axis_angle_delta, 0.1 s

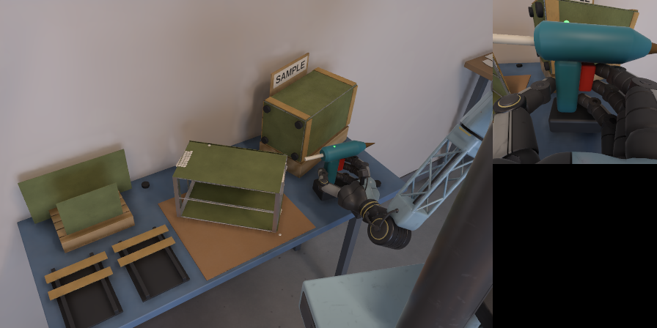R 690 -48 97, 98 16 -9, 16 -99 0, 56, tips 0 -41 176, 30 38 178, 0 38 178, -30 15 178. Base. Camera -243 426 986, 74 -16 -65, -19 -98 3

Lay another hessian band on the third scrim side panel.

position: 0.0 0.0 1.9; rotation: -0.09 -0.13 0.99 6.1; gripper: 4.1; thumb: 0.0 1.0 -0.1; index: 0.0 -0.4 -0.1; middle: 0.0 -0.4 -0.1; ring: 0.0 -0.6 -0.2
base: 0.0 0.0 0.0
